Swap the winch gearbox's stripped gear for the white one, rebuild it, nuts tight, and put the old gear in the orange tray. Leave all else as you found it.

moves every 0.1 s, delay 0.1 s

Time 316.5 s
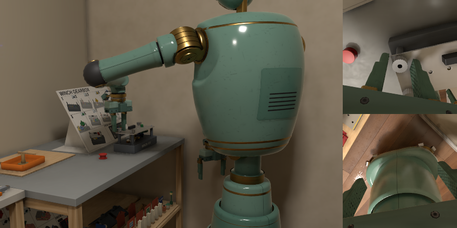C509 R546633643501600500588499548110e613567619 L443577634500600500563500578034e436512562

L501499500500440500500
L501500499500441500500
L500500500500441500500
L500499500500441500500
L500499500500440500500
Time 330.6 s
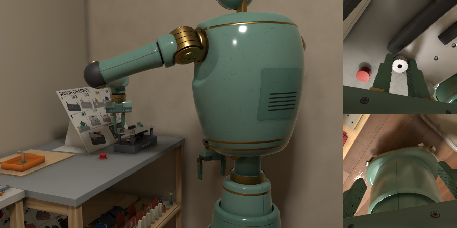C509 R546633643501600500588499548110e613567619 L443578634500600500600500495021e436514562

L500500499500535500500
L500499499500513500500
L500499500
hold
hold
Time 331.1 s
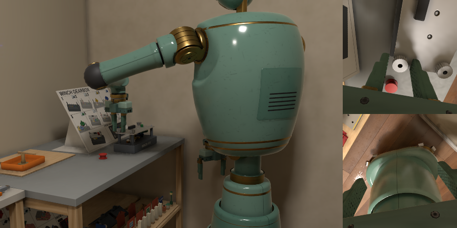C509 R546633643501600500588499548110e613567619 L443578634500600500589500454034e437515562

hold
L501486501500497500500
L504474505500491500500
L513476518500474500500
L523484533500458500500
L527491541500451500500
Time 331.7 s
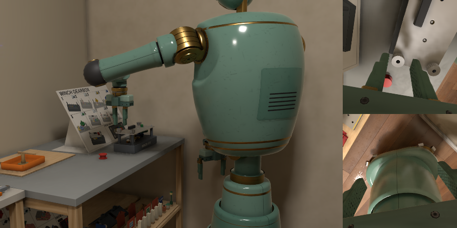C509 R546633643501600501588499548110e613567619 L446570637500600500596500471034e436512565

L529495543500450500500
L529497543500449500500
L529497543501449500500
L529497543501449500500
L529497543500449500500
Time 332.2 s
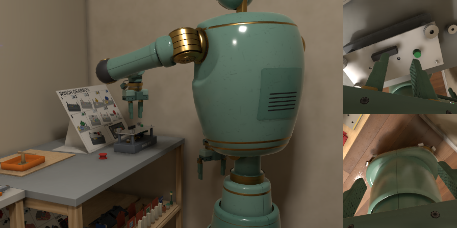C509 R546633643501600501588499548110e613567619 L462567663500600500573500568034e445511595

L529498543500449500500
L528501541501449500500
L522515532501449501500
L515532522501449500500
L508544511501449500500e518515511
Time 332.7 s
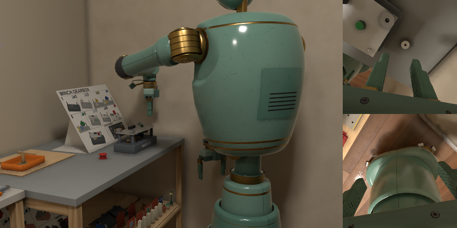C509 R546633643501600501588499548110e613567619 L476571683500600499486501599034e460511614

L502549503501451500500
L499544499501458500500
L499535498501467500500
L499520499501481500500
L500507499500493500500
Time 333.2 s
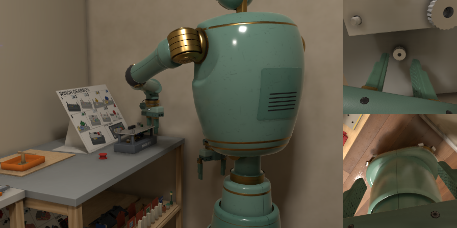C509 R546633643501600500588499548110e613567619 L477592685500600500424500565034e465518616

hold
hold
L500508500
L500515500
L501514499
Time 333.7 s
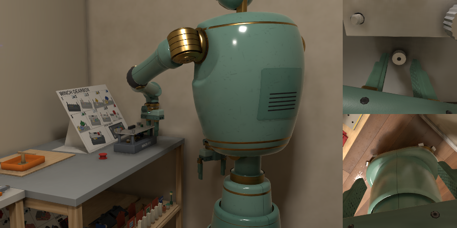C509 R546633643501600500588499548110e613567619 L477595685500600500420500560034e467519616

L501508499501500500466
hold
hold
hold
L500499500
L500491500
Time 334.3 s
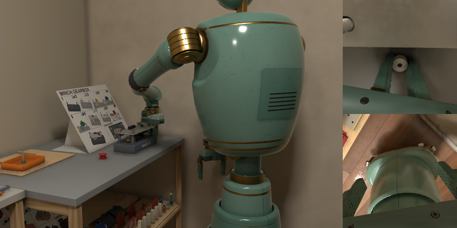C509 R546633643501600500588499548110e613567619 L477599685500600500420500560021e468521616

L500480500500497500500
L500472499500478500500
L500469499499458500500e488480500
L501468500499448500500
L500467500499445499500
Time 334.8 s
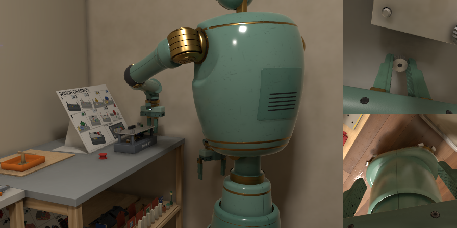C509 R546633643501600500588499548110e613568619 L477588685500600501405499532021e463516615

L500467499500445499500
L500468497500445500500
L500472490499445500500
L500478482499445499500e483476489
L499488474500445499500
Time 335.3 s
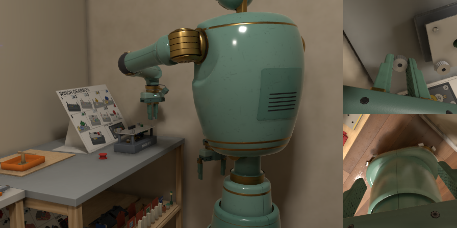C509 R546633643501600500588499548110e613568619 L477571683499600500425500434021e457504614

L499496470500445499500
L499500469499447499500
L499501472499452499500
L500501482499470500500
hold
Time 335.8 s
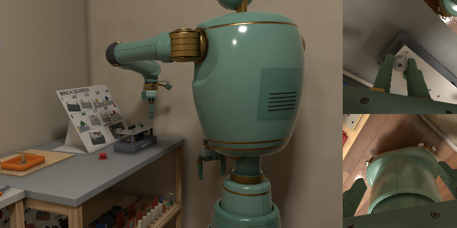C509 R546633643501600500588499548110e613567619 L477569669500600501513501401021e447495604

hold
hold
L500508500500491500500
L499516500500484500500
L500516500501488500500
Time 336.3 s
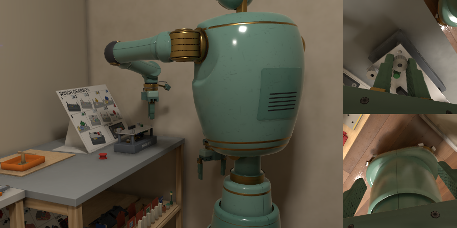C509 R546633643501600500588499548110e613567619 L477571667500600499531500405021e447496604

L500510500
L500506500
L500505500500504500500
L501503500500525500500
L500500500500547500500
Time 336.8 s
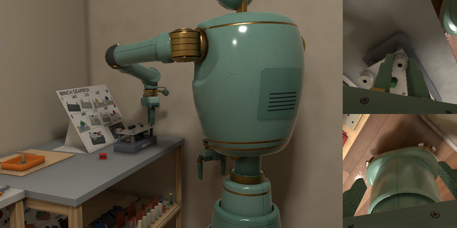C509 R546633643501600500588499548110e613567619 L476576667500600500535500407021e447498604

L500500500500558500500
L500500500500559500500
L500500500500559500500
L500500500500559500500
L500500500500559500500
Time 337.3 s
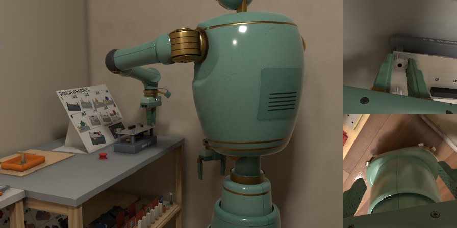C509 R546633643501600500588499548110e613567619 L476576667500600500439500420021e447503603

L500500500501560500500
L500500500501560500500
L500500500500559500500
L500500500500559500500
L500500500500559500500
